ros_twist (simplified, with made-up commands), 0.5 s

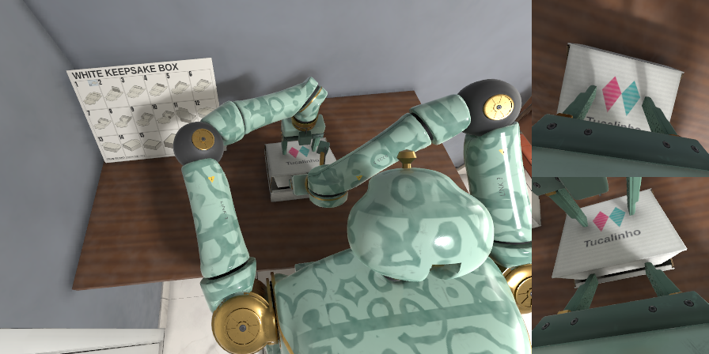R 454 47 108, 52 -1 -85, -1 -100 1, 81. L 571 49 104, 1 1 -100, -1 -100 -1, 79. Base. Camera 108 194 764, 50 -4 -87, -13 -99 -2

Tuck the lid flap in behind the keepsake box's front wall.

right_twist: {linear: {x: -0.002, y: 0.001, z: -0.016}, angular: {x: -0.01, y: 0.03, z: -0.01}}
right_gripper: {position: 0.081}
left_twist: {linear: {x: -0.001, y: 0.001, z: -0.007}, angular: {x: 0.00, y: 0.00, z: 0.00}}
left_gripper: {position: 0.079}
cmd_vel: {linear: {x: 0.000, y: 0.000}, angular: {z: 0.000}}
